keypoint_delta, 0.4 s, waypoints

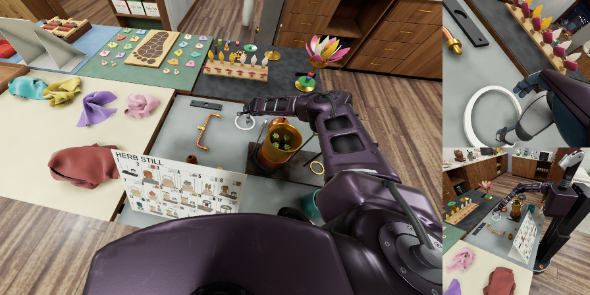R 133 615 518, 0 100 0, -7 0 100, 62, tips 13 2 104, 20 76 105, 5 76 105, -8 34 56, -18 33 50. Base. Camera 665, 0 88 47, 100 0 0

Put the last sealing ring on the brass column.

R498518498500500499500500499t500500500i500500500m500500500r500500500l500500499 B500500500
